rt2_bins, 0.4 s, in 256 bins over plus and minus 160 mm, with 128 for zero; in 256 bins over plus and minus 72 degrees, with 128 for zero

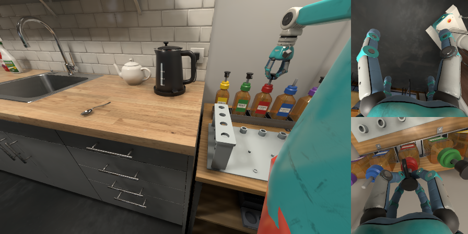R 211 -810 254, 0 -1 -100, 88 -48 1, 14, tips 0 -13 121, 14 0 121, 0 14 121, -14 0 121. L 507 315 291, 0 0 -100, 0 -100 0, 126, tips 0 73 123, 73 0 123, 0 -73 123, -73 0 123. Base. Head -47 33. Camera 136 -65 415, 57 -61 -54, -73 -68 0

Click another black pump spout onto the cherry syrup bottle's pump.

0 128 128 128 128 128 128 212 128 111 137 151 128 142 128 151 142 105 128 142 128 128 128 128 128 128 0 128 128 128 128 128 128 128 128 128 128 128 128 128 128 128 128 128
